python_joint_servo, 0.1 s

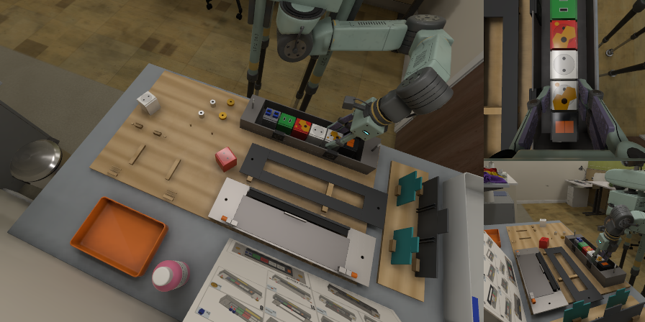R joints -101 97 70 119 54 99 75, 512 182 60, -5 -34 -94, -99 16 0, 44. Torso joints 601. Base. Camera 920 -17 624, -42 -7 -90, -24 97 4
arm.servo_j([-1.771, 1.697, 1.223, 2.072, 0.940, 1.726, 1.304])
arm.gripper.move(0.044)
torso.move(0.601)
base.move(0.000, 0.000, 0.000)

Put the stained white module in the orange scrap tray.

arm.gripper.move(0.040)
